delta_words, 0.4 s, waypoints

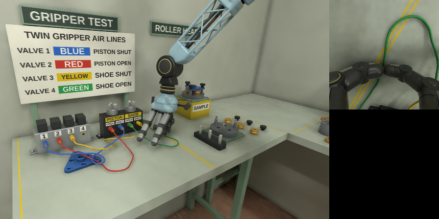R 10 365 736, -5 99 -12, -46 -13 -88, 0, tips 0 -13 157, 30 124 157, 0 8 161, -30 125 157. Camera 369, 2 33 95, 100 -5 0

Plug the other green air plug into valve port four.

R right 2 up 7 near 3 tipaway 0 open 1t500504499i500498502m500492496r500499500
